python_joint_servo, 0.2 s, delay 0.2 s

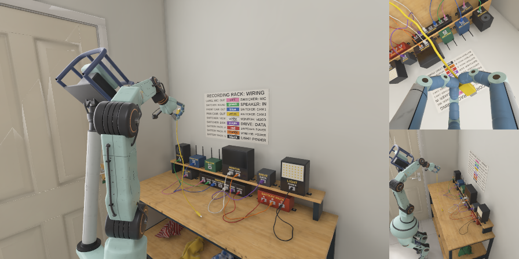R joints -40 -25 95 -32 55 8, 389 164 541, 78 17 -60, 45 52 73, 5, tips 0 1 132, 15 8 132, -11 6 132. Torso joints 233. Base. Camera -325 -626 628, 72 68 -15, 68 -73 -5
arm.servo_j([-0.703, -0.435, 1.662, -0.560, 0.965, 0.135])
arm.gripper.move(0.005)
arm.move_thumb(0.000, 0.001, 0.132)
arm.move_index(0.015, 0.008, 0.132)
arm.move_middle(-0.011, 0.006, 0.132)
torso.move(0.233)
base.move(0.000, 0.000, 0.000)

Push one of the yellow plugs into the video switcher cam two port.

arm.servo_j([-0.687, -0.283, 1.678, -0.521, 0.934, 0.185])
arm.gripper.move(0.000)
arm.move_thumb(0.000, 0.006, 0.128)
arm.move_index(0.007, 0.004, 0.127)
arm.move_middle(-0.004, 0.002, 0.127)
